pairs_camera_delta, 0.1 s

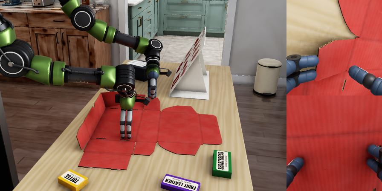R -58 120 1159, 0 92 40, -9 40 -91, 101, tips 0 -58 145, 12 60 146, -12 60 146. L 40 12 1350, -2 100 9, 0 9 -100, 43, tips 0 29 130, 12 -30 131, -12 -32 132. Base. Camera 600, 0 -91 -41

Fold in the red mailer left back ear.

R: position x=-2 y=+14 z=+5 rotation rx=-0.6 ry=+0.0 rz=+0.4 grip=-4 thumb thumb_x=+0 thumb_y=+1 thumb_z=+0 index index_x=+0 index_y=-4 index_z=+1 middle middle_x=+0 middle_y=-4 middle_z=+1 | L: position x=-3 y=-11 z=-34 rotation rx=-2.7 ry=-0.3 rz=+0.6 grip=-10 thumb thumb_x=+0 thumb_y=+0 thumb_z=-1 index index_x=+0 index_y=+7 index_z=-3 middle middle_x=+0 middle_y=+15 middle_z=-5 | base forward=+0 left=+0 turn_left=+0.0
